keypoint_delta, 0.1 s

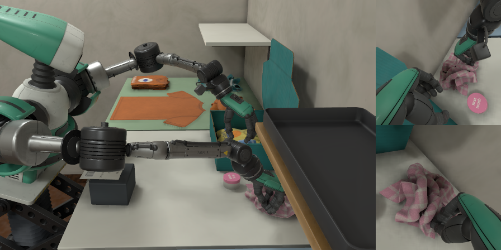R 218 602 823, 0 100 1, 96 0 27, 0, tips 13 47 122, 21 47 124, 6 50 126, -13 47 122, -28 48 110. L 159 465 987, 5 100 0, -86 4 50, 36, tips 14 -21 124, 21 -72 125, 4 -72 125, -12 -73 121, -28 -74 109. Base. Camera 1418, 0 40 92, 100 0 0

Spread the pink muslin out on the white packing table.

R500499500499499500499499500t507532481i497480488m499489494r500500500l500500500 L504503497493501502502501499t500500500i500500500m500500500r500500500l500500500 B500500500
